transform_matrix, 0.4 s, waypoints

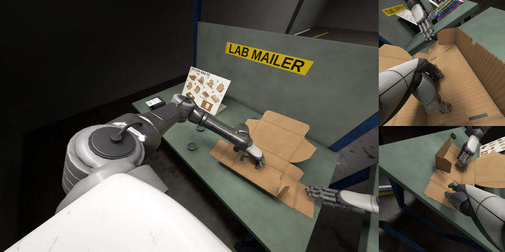R 640 -339 912, 0 -24 -97, 4 97 -24, 39, tips 30 105 101, 29 155 104, 5 166 110, -19 156 106. L 627 47 868, 1 0 -100, -25 97 0, 72, tips 12 -8 134, 25 -94 135, 6 -97 135, -12 -97 131. Base. Camera 111 53 1566, 51 48 -72, 69 -73 0
right matrix: -0.999 0.044 0.000 0.640 0.043 0.971 -0.236 -0.339 -0.010 -0.236 -0.972 0.912; gripper: 0.039; thumb: 0.030 0.105 0.101; index: 0.029 0.155 0.104; middle: 0.005 0.166 0.110; ring: -0.019 0.156 0.106
left matrix: -0.967 -0.254 0.013 0.627 -0.254 0.967 0.001 0.047 -0.012 -0.002 -1.000 0.868; gripper: 0.072; thumb: 0.012 -0.008 0.134; index: 0.025 -0.094 0.135; middle: 0.006 -0.097 0.135; ring: -0.012 -0.097 0.131
base: 0.000 0.000 0.000

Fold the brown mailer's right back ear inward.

right matrix: -0.990 0.121 0.068 0.721 0.100 0.963 -0.252 -0.345 -0.095 -0.242 -0.965 0.898; thumb: 0.031 0.105 0.101; index: 0.029 0.156 0.103
left matrix: -0.967 -0.253 0.000 0.622 -0.253 0.967 -0.003 0.051 0.001 -0.003 -1.000 0.852; gripper: 0.071; thumb: 0.012 -0.009 0.134; index: 0.025 -0.095 0.135; middle: 0.007 -0.096 0.135
base: 0.000 0.000 -0.001
